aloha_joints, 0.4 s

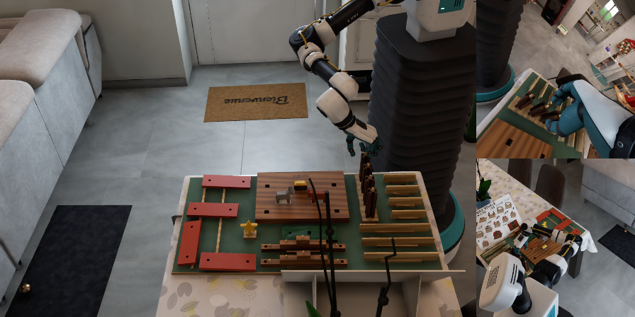R joints -1 64 102 97 -77 -69, 371 -401 197, 4 -1 -100, 24 97 0, 38, tips 15 20 124, 24 73 125, 6 73 125, -10 40 66, -21 39 60. Torso joints 440. Base. Camera 1487 -908 1254, -75 8 -66, 18 98 -9
[-0.016, 1.115, 1.779, 1.691, -1.350, -1.196, 0.39, 0.015, 0.020, 0.124, 0.024, 0.073, 0.125, 0.006, 0.073, 0.125, -0.010, 0.040, 0.066, -0.021, 0.039, 0.060, 0.440, 0.000, 0.000, 0.000]

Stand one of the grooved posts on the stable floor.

[0.043, 0.984, 1.772, 1.582, -1.445, -1.151, 0.39, 0.015, 0.020, 0.124, 0.024, 0.073, 0.125, 0.006, 0.074, 0.125, -0.010, 0.040, 0.067, -0.021, 0.038, 0.060, 0.440, 0.000, 0.000, 0.000]
